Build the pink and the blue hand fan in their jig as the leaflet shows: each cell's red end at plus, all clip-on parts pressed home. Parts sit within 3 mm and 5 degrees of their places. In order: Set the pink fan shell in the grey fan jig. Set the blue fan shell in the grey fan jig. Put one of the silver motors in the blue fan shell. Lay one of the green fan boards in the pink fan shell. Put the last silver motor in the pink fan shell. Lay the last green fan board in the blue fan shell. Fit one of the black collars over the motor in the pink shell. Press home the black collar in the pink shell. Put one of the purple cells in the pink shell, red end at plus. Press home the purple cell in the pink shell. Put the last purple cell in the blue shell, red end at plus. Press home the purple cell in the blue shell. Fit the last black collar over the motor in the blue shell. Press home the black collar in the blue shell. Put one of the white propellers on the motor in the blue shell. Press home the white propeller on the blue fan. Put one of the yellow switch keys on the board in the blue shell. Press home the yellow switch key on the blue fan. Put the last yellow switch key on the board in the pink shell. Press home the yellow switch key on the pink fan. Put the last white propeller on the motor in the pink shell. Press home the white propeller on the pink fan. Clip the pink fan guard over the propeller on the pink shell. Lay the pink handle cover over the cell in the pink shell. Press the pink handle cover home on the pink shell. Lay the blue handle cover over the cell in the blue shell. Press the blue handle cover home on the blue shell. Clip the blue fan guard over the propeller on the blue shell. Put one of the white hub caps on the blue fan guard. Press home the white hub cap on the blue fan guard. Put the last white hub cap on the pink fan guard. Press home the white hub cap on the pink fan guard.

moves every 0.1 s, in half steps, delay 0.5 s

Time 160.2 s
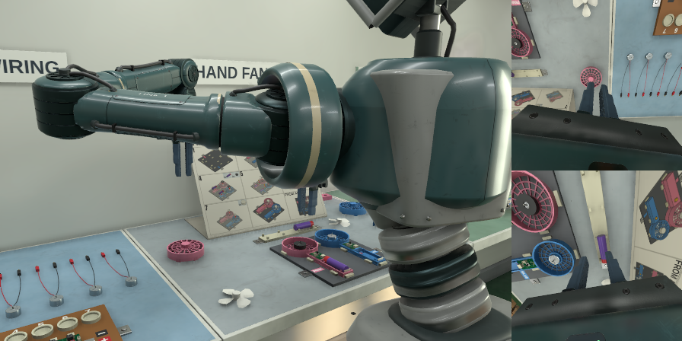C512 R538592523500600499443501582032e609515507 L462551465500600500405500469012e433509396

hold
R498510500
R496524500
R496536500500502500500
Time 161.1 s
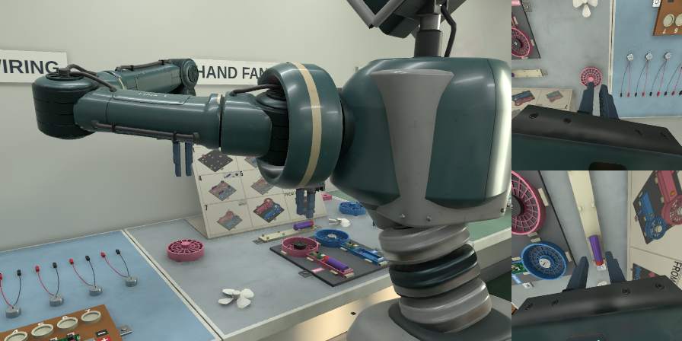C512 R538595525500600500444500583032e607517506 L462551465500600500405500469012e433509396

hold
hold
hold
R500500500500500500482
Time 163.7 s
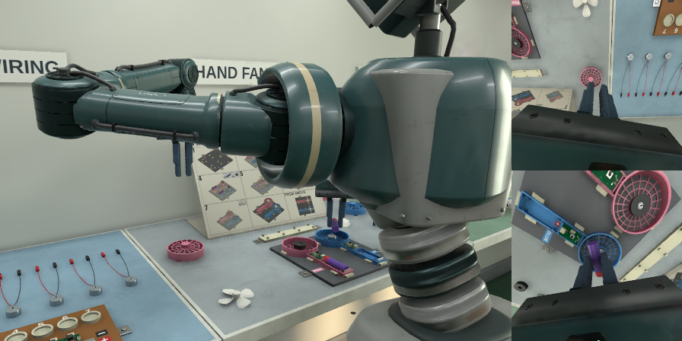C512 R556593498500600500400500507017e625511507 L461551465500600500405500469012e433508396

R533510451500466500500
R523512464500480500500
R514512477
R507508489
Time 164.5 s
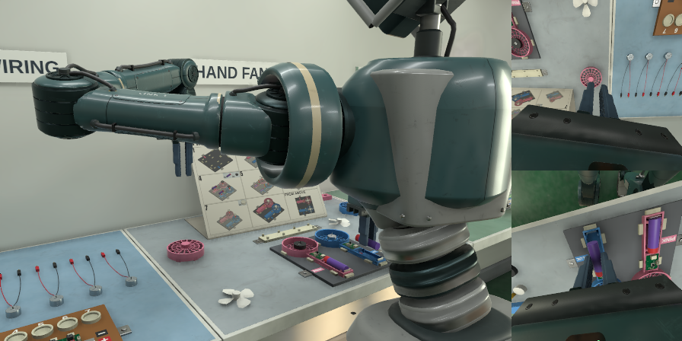C512 R571595475500600500416499445017e634510506 L461551465500600500405500469012e433508396

hold
R500506500
R500512498
R502518498
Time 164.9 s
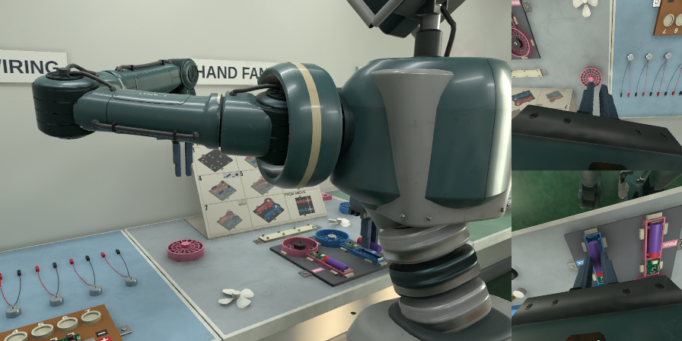C512 R572596474500600499416500445017e633511506 L461551465500600500405500469012e433508396

R502518500
R500516500
R500512500
R500508500
hold
R500502500
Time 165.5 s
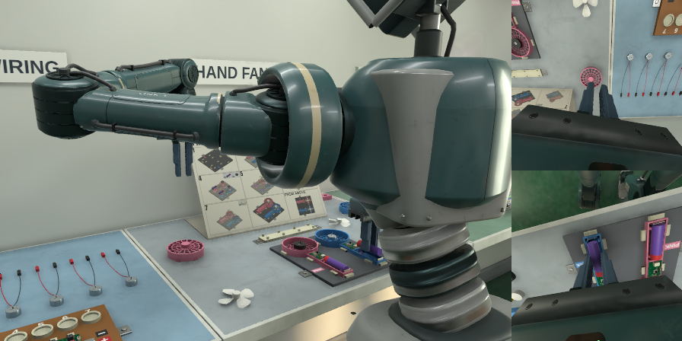C512 R572599474500600499416500445017e633513506 L461551465500600500405500469012e433508396

hold
hold
R500502500500500500510
R500502500500500500509
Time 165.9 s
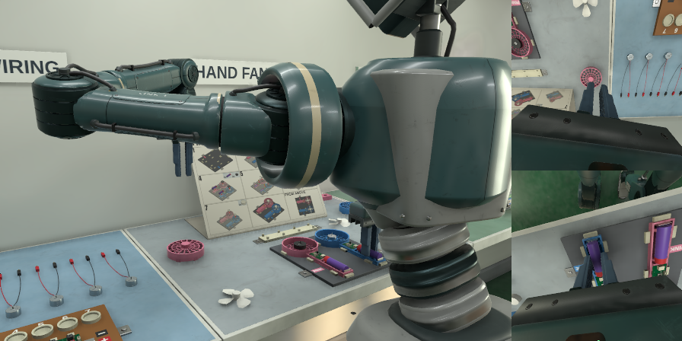C512 R572601474500600499416499445017e633515506 L461551465500600500405500469012e433508396

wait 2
R500496500
R500488500
R500480500
R500478502
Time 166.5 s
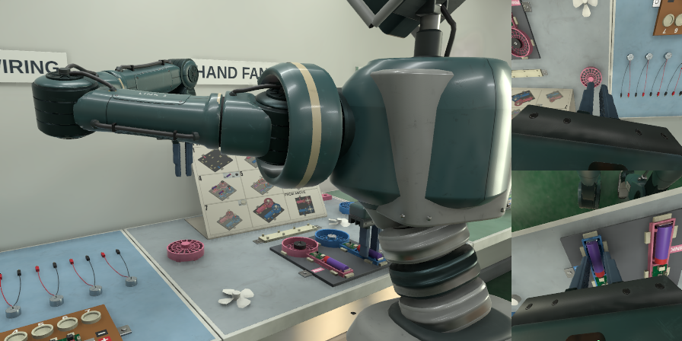C512 R572601474500600499416499445026e633515506 L461551465500600500405500469012e433508396

R502484500
R502492500
hold
hold
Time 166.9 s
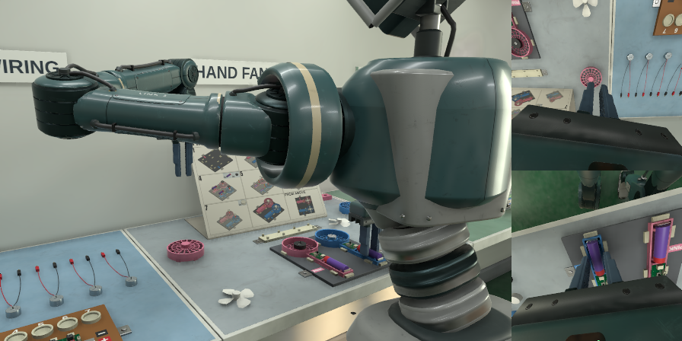C512 R572600474500600499416500445026e633514506 L461551465500600500405500469012e433508396

hold
R500500500500500500474
hold
hold
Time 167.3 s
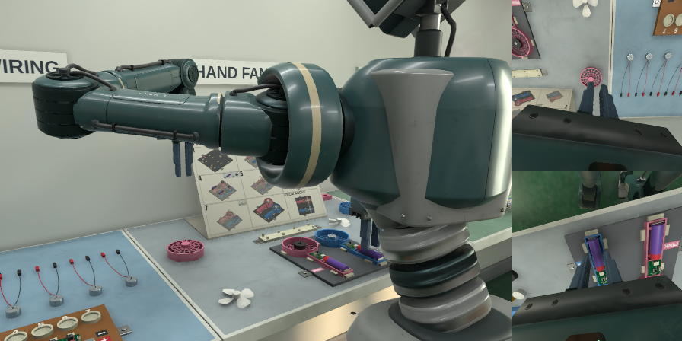C512 R572597474500600499416499445026e634512506 L462551465500600500405500469012e433508396

hold
hold
hold
R500504500
R500508500
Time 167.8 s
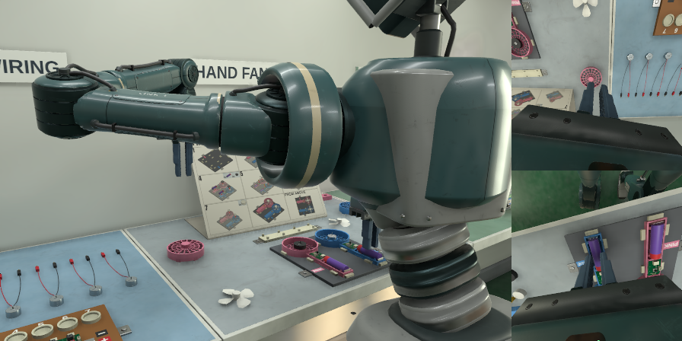C512 R572597474500600499416499445010e634512506 L462551465500600500405500469012e433508396

R500512500
R500518500
R500522500
R500524500
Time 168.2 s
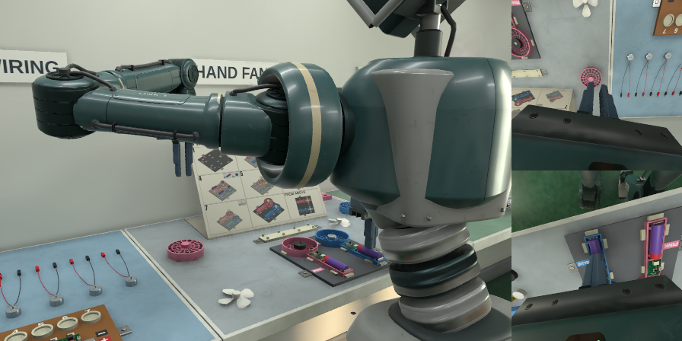C512 R572597474500600499416499445000e634512506 L462551465500600500405500469012e433508396

R500528500
R502532500e488514501
R502534500
hold
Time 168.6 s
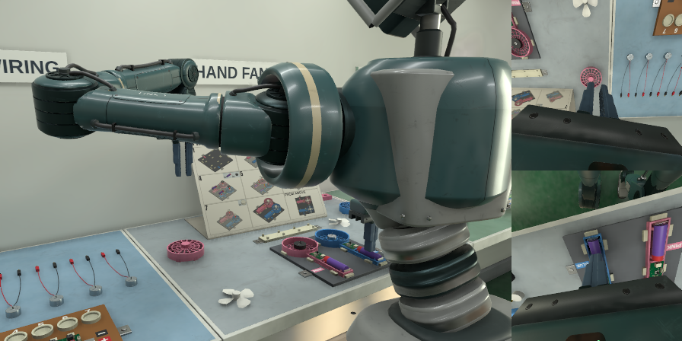C512 R572599474500600499417500445000e633513506 L462551465500600500405500469012e433508396

hold
hold
R502510502
R502490502
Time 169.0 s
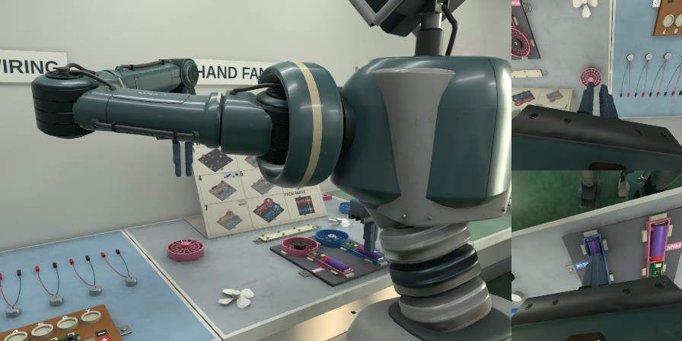C512 R572599474500600499417500445000e633513506 L462551464500600500405500469012e433508396

R502486500
R500488498
hold
hold
R509488507500504500540
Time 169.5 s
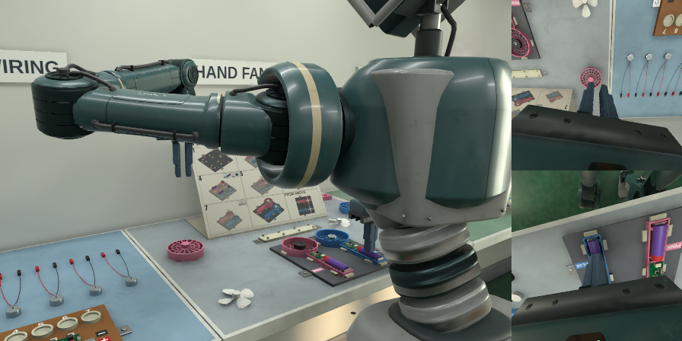C512 R572599474500600499416500445000e633513506 L461552465500600500405500469012e433508396

R521478514500510500540
R542478529500524500540
R561484544502536500539
R572492549500546500500
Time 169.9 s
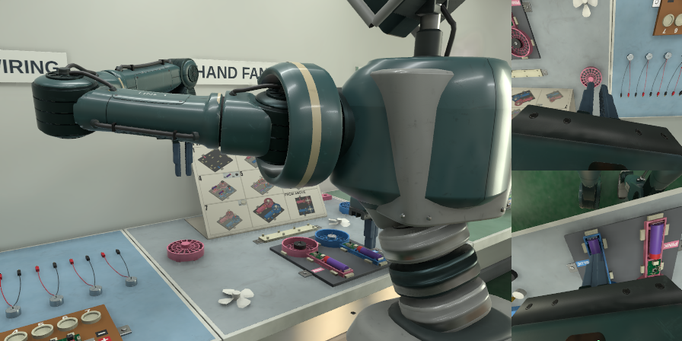C512 R572597474500600499416500445000e633511506 L461551465500600500405500469012e433508396

R574496551500552500500
R570498549500554500500e583500452
R570500549500556498500e571498453
R570502549500556498500
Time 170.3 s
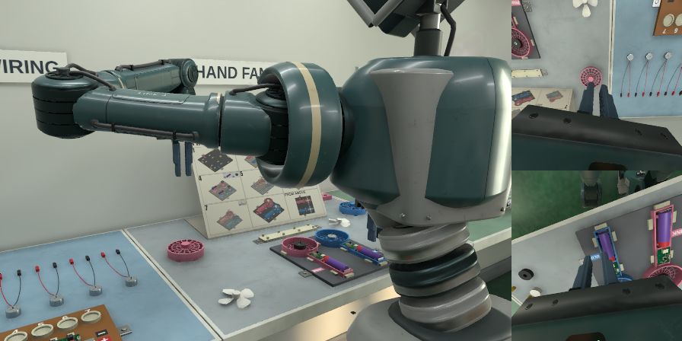C512 R578593479500600499410500456023e641509504 L461551465500600500405500469012e433508396

R570502549500554500500
R570504549500550500500
R568506547500544500500
R557510540502532498500
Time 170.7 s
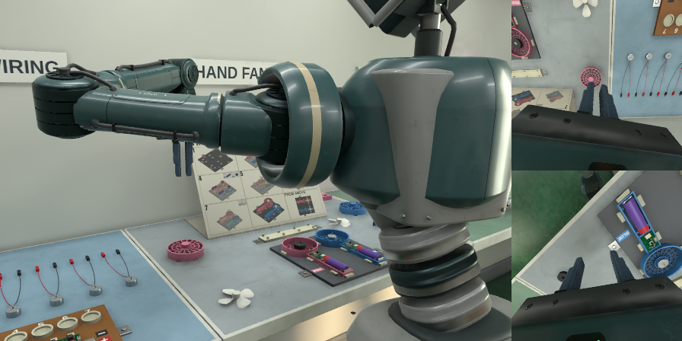C512 R593592490499600499400499493048e661509495 L462551465500600500405500469012e433508396

R544512531502520498500
R525512518500510500500
R513510509
R506506504
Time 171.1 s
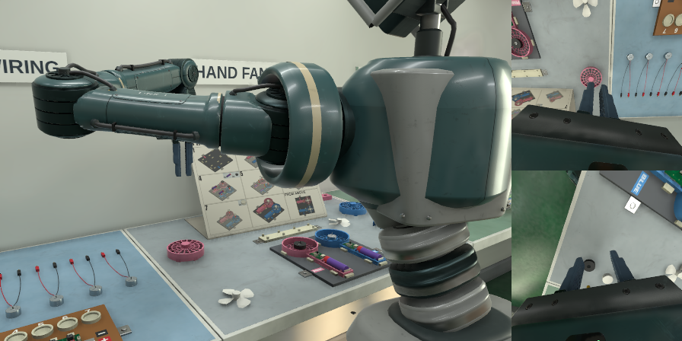C512 R608593501499600499405500532048e675510484 L462551465500600500405500469012e433508396

R502504502
hold
Re500508500
hold
